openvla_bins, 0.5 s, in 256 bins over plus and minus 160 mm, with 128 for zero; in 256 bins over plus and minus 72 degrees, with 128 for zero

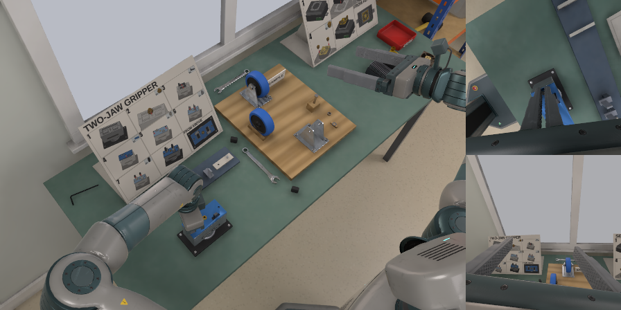R 271 -221 974, -76 -35 54, 64 -46 61, 128. L -122 204 1160, -4 53 84, -39 -79 48, 7. Base. Camera 1212, 4 -53 -85

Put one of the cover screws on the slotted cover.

128 128 128 128 128 128 255 128 128 128 125 165 186 0 128 128 128
